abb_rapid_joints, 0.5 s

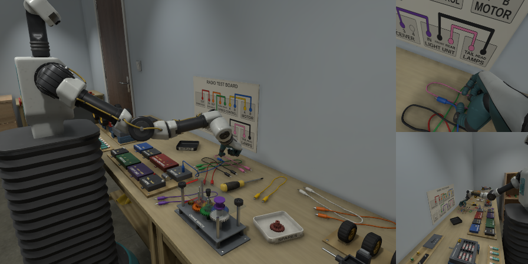R joints 49 23 48 46 -66 -11, 651 -358 42, 0 40 -91, 100 -1 0, 8, tips 18 31 106, 18 63 108, 7 43 74, -10 40 66, -21 39 60. Torso joints 341. Base. Camera -92 -1241 533, 53 79 -31, 83 -56 -3
MoveAbsJ [48.7,22.5,48.4,45.7,-65.8,-11.3], vmax, fine, tool0;
g_MoveTo 7.8;
Set_thumb [17.6,30.5,106.2];
Set_index [17.7,63.5,107.6];
Set_middle [6.5,43.3,74.2];
Set_ring [-9.8,40.2,66.1];
Set_little [-21.5,38.8,59.8];
Set_torso [340.6];
Set_base [0.0,0.0,0.0];

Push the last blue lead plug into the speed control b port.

MoveAbsJ [46.8,18.6,46.8,44.6,-61.8,-13.0], vmax, fine, tool0;
g_MoveTo 8.2;
Set_index [17.6,63.2,107.6];
Set_middle [6.5,43.4,74.5];
Set_ring [-10.0,40.1,65.9];
Set_little [-21.4,38.7,59.7];
Set_base [0.0,-0.1,0.0];
